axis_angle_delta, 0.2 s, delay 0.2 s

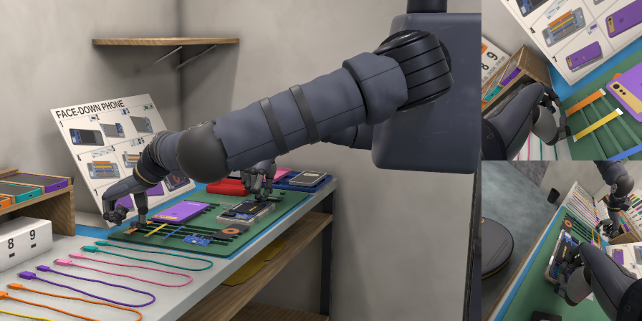R 414 -250 879, 0 2 -100, 22 98 2, 3, tips 17 33 107, 18 57 109, 7 45 65, -10 42 58, -21 41 52. L 646 40 873, 7 -1 -100, -99 13 -7, 11, tips 17 -28 106, 17 -65 108, 6 -44 74, -10 -40 66, -21 -39 59. Base. Camera 54 1215 1291, 27 -94 -20, -96 -27 0

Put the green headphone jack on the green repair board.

right position: 0.0 0.0 0.9; gripper: 0.0; thumb: 0.1 0.7 -0.3; index: 0.1 -0.7 -0.4; middle: 0.0 0.0 -0.1; ring: 0.0 0.1 -0.2; little: -0.1 0.1 -0.2
left gripper: 1.1; thumb: 0.0 0.0 0.1; index: 0.0 0.0 0.0; middle: 0.0 0.0 0.0; ring: 0.0 0.0 -0.1; little: 0.1 0.0 -0.1
base: 0.0 0.0 0.0
